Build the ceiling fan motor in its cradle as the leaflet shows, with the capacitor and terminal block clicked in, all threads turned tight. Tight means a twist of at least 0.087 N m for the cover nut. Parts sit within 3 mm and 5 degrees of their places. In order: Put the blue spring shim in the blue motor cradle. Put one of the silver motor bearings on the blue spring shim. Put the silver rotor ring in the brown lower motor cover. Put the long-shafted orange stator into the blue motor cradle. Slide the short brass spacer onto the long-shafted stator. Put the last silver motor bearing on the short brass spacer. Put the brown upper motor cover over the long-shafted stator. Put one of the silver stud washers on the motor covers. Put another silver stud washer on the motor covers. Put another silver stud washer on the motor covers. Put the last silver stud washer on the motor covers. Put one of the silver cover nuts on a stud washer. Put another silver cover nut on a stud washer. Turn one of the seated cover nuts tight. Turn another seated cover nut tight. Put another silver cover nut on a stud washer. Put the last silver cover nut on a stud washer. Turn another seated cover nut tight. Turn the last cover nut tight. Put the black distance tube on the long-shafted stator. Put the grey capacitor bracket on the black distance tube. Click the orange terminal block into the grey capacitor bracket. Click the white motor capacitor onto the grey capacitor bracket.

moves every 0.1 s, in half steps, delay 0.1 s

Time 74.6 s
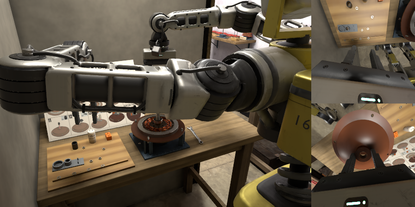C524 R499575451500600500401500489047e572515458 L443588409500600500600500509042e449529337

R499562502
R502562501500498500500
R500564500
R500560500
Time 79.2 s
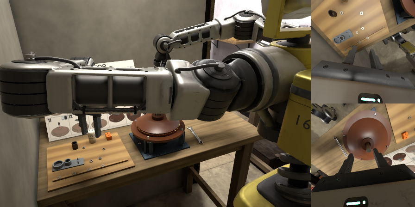C524 R505589453500600500401500489058e573522462 L446601409500600500592500461039e449531338

R594472542e590464541 L519588500501580498500
R599492544e596482541 L517584499503578499500
R601504546e599494538 L513572498502566501500
R600504548e600496529 L511554499500548500500e497518516
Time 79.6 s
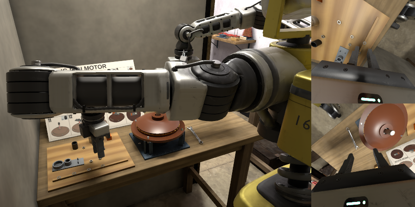C524 R525584462500600500401500489058e592514470 L450620408500600500555500417025e448535342

R603506547e600498521 L506528500500526500500
R601506546 L502508501500508500497
R601504546 L500498500500500500497
R601506546 L500500500500500500500
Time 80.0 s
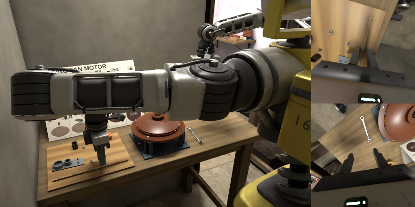C524 R546585472500600500401500489058e614514475 L451625408500600500541500409022e447537344

R599508546
R596510543e590510488
R577510535
R555510526
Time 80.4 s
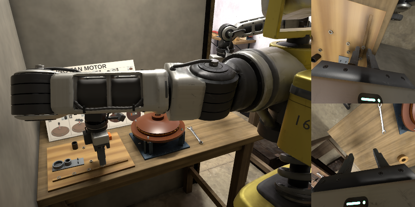C524 R567586482500600500401500489058e636517474 L451625408500600500540500409022e447537344

R529506513
hold
hold
hold
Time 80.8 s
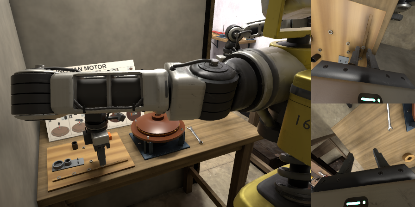C524 R573587484500600500401500489058e643519473 L451625408500600500540500409022e447537344

hold
L500510500500498500500
L500522500
L500526500500498500500
L502520501
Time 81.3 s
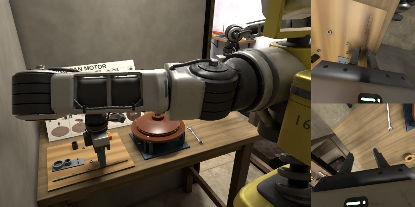C524 R573587484500600500401500489058e642519473 L451628408500600500541500409022e447538345

L500512500
hold
L500500500
L500498500500500500486
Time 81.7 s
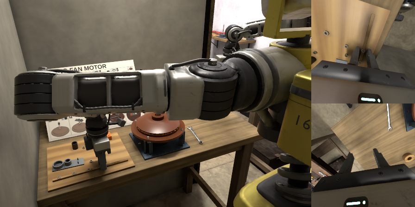C524 R573587484500600500401500489058e642519473 L451631408500600500542500409022e447539347

hold
L500500500
hold
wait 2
L503478505500502500500
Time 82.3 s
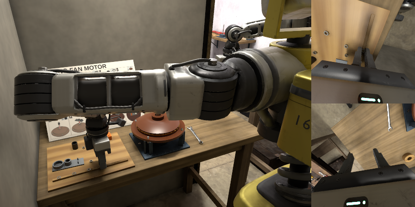C524 R573587484500600500401500489058e642519473 L451630408500600500542500409011e447539346

L506456514500506500500
L518450541502518501500
L533458567500530500500
R499502502 L541464584500538500500
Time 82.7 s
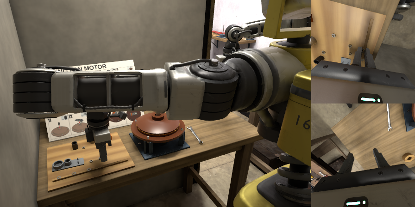C524 R573587484500600500401500489058e642519473 L453623412500600500536500407011e447537347

L540466586500540500500
R500500500 L541468584500538500500
L541468584500538500500
L542468587500538500500
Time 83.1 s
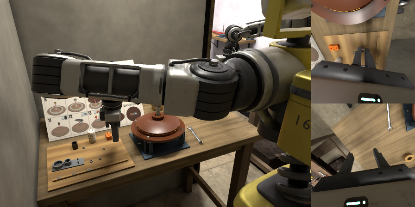C524 R572588484500600500401500489058e642519473 L461616430500600500508500400011e448534365

L542470587500538500500
L540476586500538500500
L539482583502536501500
L531492567502530501500
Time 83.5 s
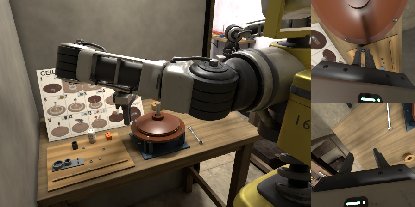C524 R573588484500600500401500489058e642519473 L470609449500600500480500402011e454533382

L523500547500522500500
L512502523
hold
hold
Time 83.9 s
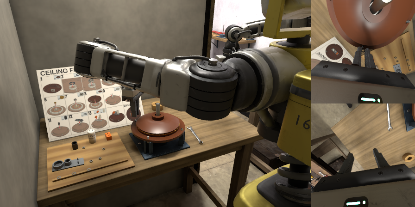C524 R573588484500600500401500489058e642519473 L476609460500600500464500407011e459534392

L498500499
hold
hold
L500500500
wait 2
L499516502
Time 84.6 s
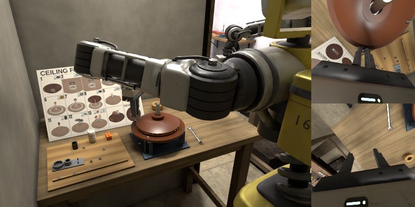C524 R573588484500600500401500489058e642519473 L475609460500600500464500407011e459534392

L499532502
L500534500
L500524500
L500512500
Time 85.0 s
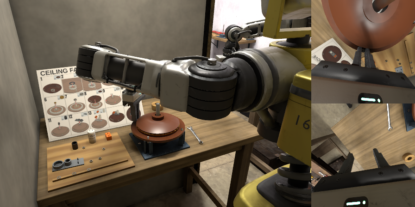C524 R573587484500600500401500489058e642519473 L475614460500600500464500407011e459537393

hold
hold
hold
L500500500500500500507
hold
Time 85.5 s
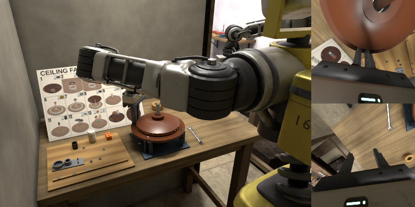C524 R573588484500600500401500489058e642519473 L475615460500600500464500407011e460537393

hold
hold
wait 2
L500476500
L495456494500498500500e493472487
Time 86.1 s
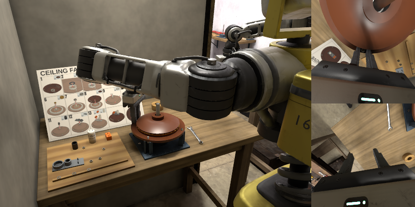C524 R572588484500600500401500489058e642519473 L475615460500600500464500407018e460537393

L479460468500488500500e480470464
L462482440500476500500
L451504422500470500500
L448516419500468500503
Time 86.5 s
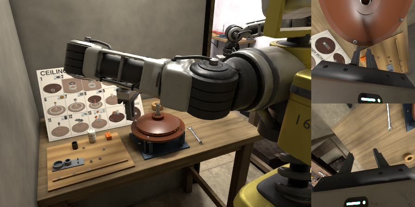C524 R572588484500600500401500489058e642518473 L470608451500600500475500403018e455532386

L447524416500466500500
L447526416498466499500
L449528417498466499500
L448528419500466500500
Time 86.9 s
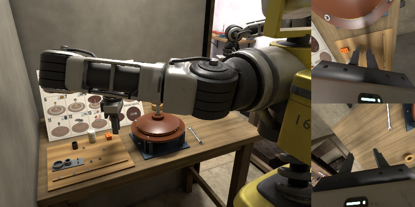C524 R572588484500600500401500489058e642518473 L458613433500600500500500400021e449534368

L448530419500466500500
L448530419500466500500e498506426
L450534419500468500500
L454532427500470500500
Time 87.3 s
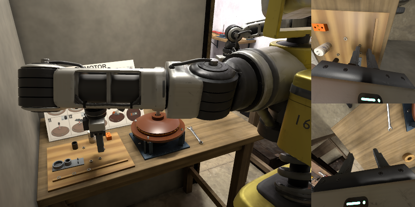C524 R573588484500600500401500489058e642519473 L446621414500600501528501404021e447537347

L462528440498474499500
L473520458500482500500
L486510479
L495502494500498500500
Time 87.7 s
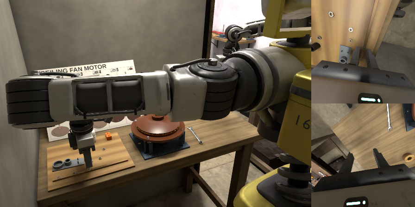C524 R572587484500600500401500489058e642519473 L440625404500600501541500409021e448538339

hold
hold
L500500500
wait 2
L503512499
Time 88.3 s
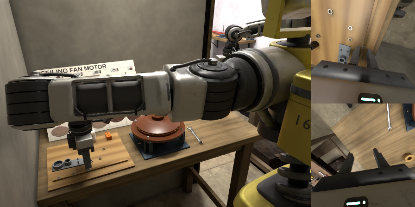C524 R573588484500600500401500489058e642519473 L440625404500600500541500409021e448538339

L503524499
L501526498497500501500
L501520498
L500510500
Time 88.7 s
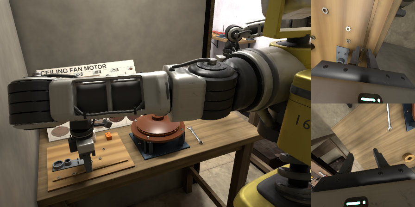C524 R572588484500600500401500489058e642519473 L440630404500600499541499409021e448539341

L500504500
hold
L500500500500500500487
hold
hold
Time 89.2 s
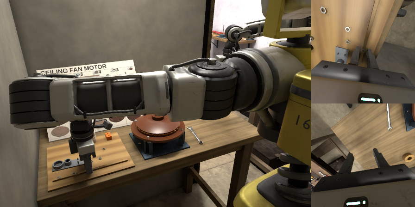C524 R572588484500600500401500489058e642519473 L440630404500600499541500409011e448540342

hold
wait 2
L504478501500498500500
L513458506500494500500
L538454520502482501500
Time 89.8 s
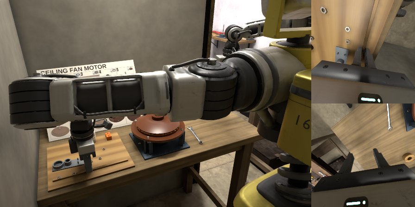C524 R572588484500600500401500489058e642519473 L440629404500600499542499409011e448539341

L565460533500470500500
Re500500500 L580466540500464500500e496484534
L584470541500462500500
L584472541500462500500
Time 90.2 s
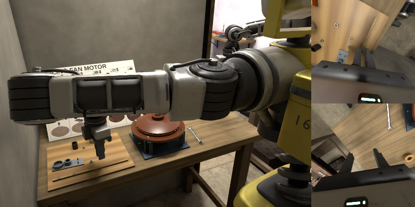C524 R573588484500600500401500489058e642519473 L452620410500600500558500419011e447537343

L584472541501462498500
L583472543501462498500
L584474541500462500500
L584476541500462500500e507484569
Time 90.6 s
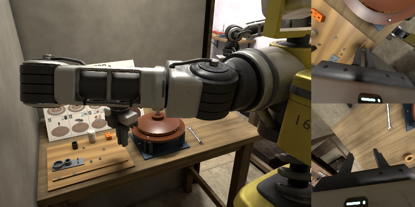C524 R572588484500600500401500489058e642519473 L470614419500600500578500438011e447535355

L580478540501464498500e511484571
L563484532500470500500e511490558
L543492522500478500500e510496543
L522498511e507498523
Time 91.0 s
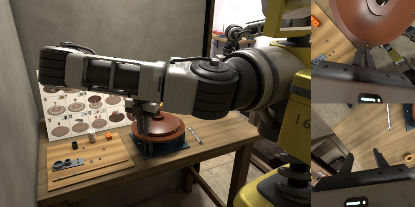C524 R572587484500600500401500489058e642518473 L487609427499600500592500460011e449532369

hold
L500500500501500498500
hold
hold
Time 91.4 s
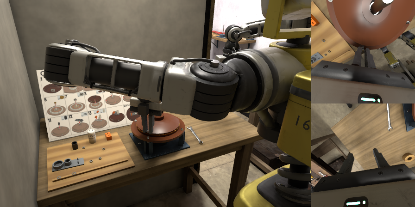C524 R572587484500600500401500489058e642519473 L490609428500600500593500464011e450531372

hold
hold
L500516500
L501532498
L501534498
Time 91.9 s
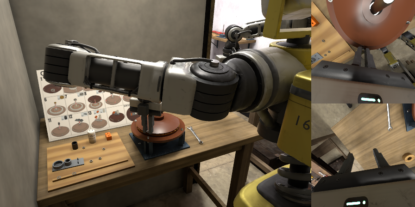C524 R573587484500600500401500489058e642519473 L490611428500600500593500464011e450533373

L500524500
L498514499
hold
hold
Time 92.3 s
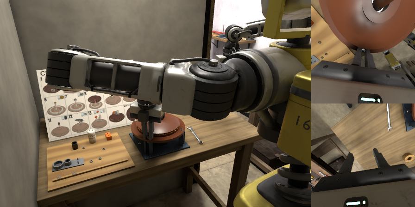C524 R573587484500600500401500489058e642519473 L489615428500600500593500464011e450535373

L499500502500500500507
hold
hold
hold
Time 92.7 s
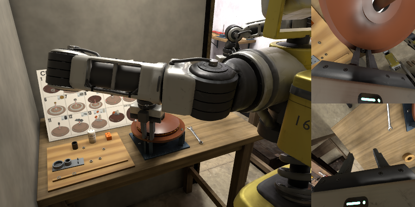C524 R573588484500600500401500489058e642519473 L489615428500600500593500464018e450535373

hold
hold
L501476498
L493456496500502500500
L466462483500514500500
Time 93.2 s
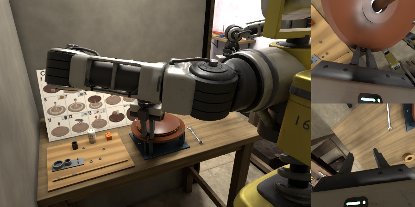C524 R572588484500600500401500489058e642519473 L489612428500600500593500464018e450534373

L436484469500524500500
L416504459500530500500
L411516457500532500503e493506429
L411522457499534502500
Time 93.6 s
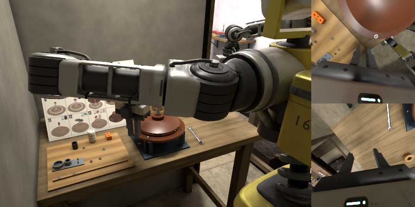C524 R572588484500600500401500489058e642519473 L475610421500600500585500448019e448533360

L411524457499534502500
L411528455500534500500
L411528455500532500500
L413528458500532500500
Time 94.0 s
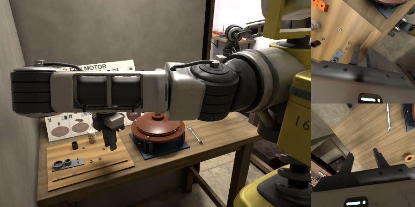C524 R572587484500600500401500489058e642519473 L453616411500600500568500427021e448536343

L415530458499534502500
L415532458499532502500
L420532460500530500500e500504487
L436528469500526500500
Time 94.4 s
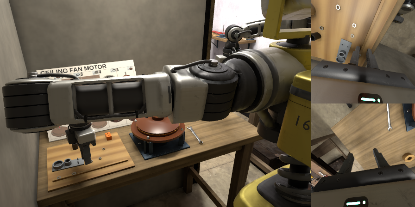C524 R573587484500600500401500489058e642519473 L437622403500600500552500414021e448538338

L454520479499518502500
L476510488
L492502498500502500500
hold
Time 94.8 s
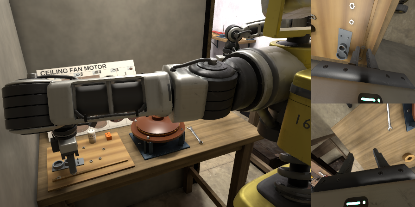C524 R572588484500600500401500489058e642518473 L429625399500600500542500409021e448539337

hold
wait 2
L502510501500502500500
L502522501
L502526501
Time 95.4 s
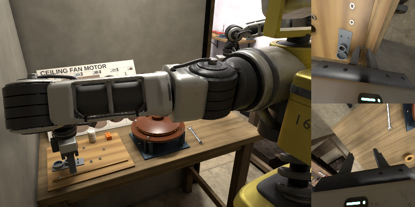C524 R573587484500600500401500489058e642518473 L429626399500600500542500409021e448539337

L500522500
L500512500
hold
hold
